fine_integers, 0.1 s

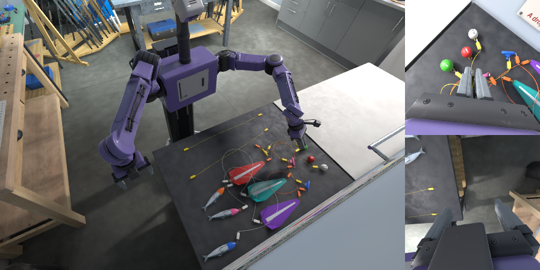R 488 -468 274, 0 0 -100, 0 -100 0, 94. L 699 306 113, 53 22 -82, 38 -92 0, 11. Base. Camera 857 -427 934, -49 33 -81, 55 83 1
48765,-46796,27390,31396,0,24,9400,69912,30637,11335,-28379,-5664,-8921,1077,0,0,0

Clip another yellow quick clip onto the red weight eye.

48759,-46819,27380,31414,1,2,9400,72851,31896,6111,-26408,-9442,-8490,0,-5,0,-2
